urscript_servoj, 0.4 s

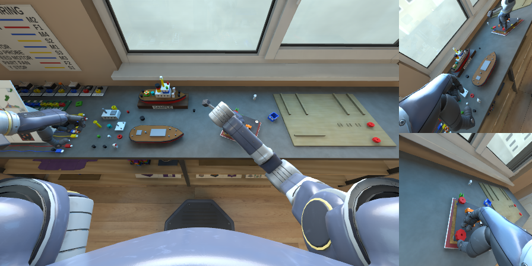R joints 22 35 -63 94 -6 -107 82, 500 -146 60, 0 0 -100, 69 -72 0, 28, tips 15 25 124, 24 68 125, 6 67 125, -9 41 56, -22 41 52. L joints 102 64 -59 106 92 -94 -31, 344 420 232, 0 -1 -100, -88 48 0, 21, tips 17 -22 107, 17 -72 108, 6 -43 74, -10 -40 66, -21 -39 60. Torso joints 565. Base. Head 0 57. Camera 102 1 633, 54 0 -84, 0 -100 0
servoj([0.3822, 0.6184, -1.0940, 1.6384, -0.1045, -1.8624, 1.4243]) # right
rq_move(181) # right
set_thumb([0.015, 0.025, 0.124]) # right
set_index([0.024, 0.068, 0.125]) # right
set_middle([0.006, 0.067, 0.125]) # right
set_ring([-0.009, 0.041, 0.056]) # right
set_little([-0.022, 0.041, 0.052]) # right
servoj([1.7839, 1.1137, -1.0302, 1.8546, 1.5972, -1.6359, -0.5408]) # left
rq_move(201) # left
set_thumb([0.017, -0.022, 0.107]) # left
set_index([0.017, -0.072, 0.108]) # left
set_middle([0.006, -0.043, 0.074]) # left
set_ring([-0.010, -0.040, 0.066]) # left
set_little([-0.021, -0.039, 0.060]) # left
set_torso([0.565])
set_base([0.000, 0.000, 0.0000])
set_head([-0.0002, 1.0004])

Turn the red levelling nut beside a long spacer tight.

servoj([0.8180, 0.5829, -1.3127, 1.8171, 0.1964, -1.4083, 0.6669]) # right
rq_move(167) # right
set_thumb([0.014, 0.022, 0.124]) # right
set_index([0.024, 0.071, 0.125]) # right
set_middle([0.006, 0.071, 0.125]) # right
set_ring([-0.010, 0.041, 0.062]) # right
set_little([-0.021, 0.040, 0.056]) # right
servoj([1.7824, 1.1147, -1.0297, 1.8524, 1.5977, -1.6360, -0.5410]) # left
rq_move(200) # left
set_middle([0.006, -0.043, 0.075]) # left
set_ring([-0.010, -0.041, 0.067]) # left
set_little([-0.021, -0.038, 0.059]) # left
set_base([0.000, 0.000, 0.0002])
